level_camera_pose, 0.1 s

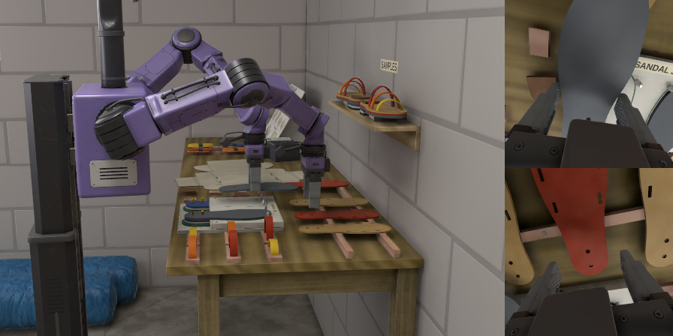R 160 451 1655, -1 100 0, 7 0 -100, 82. L 5 445 1804, 1 100 0, 8 0 -100, 77. Base. Camera 520, 0 21 98, 100 0 0
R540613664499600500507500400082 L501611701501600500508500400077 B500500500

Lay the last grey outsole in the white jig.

R552616665500600500507500400082 L485611694500600500508500400072
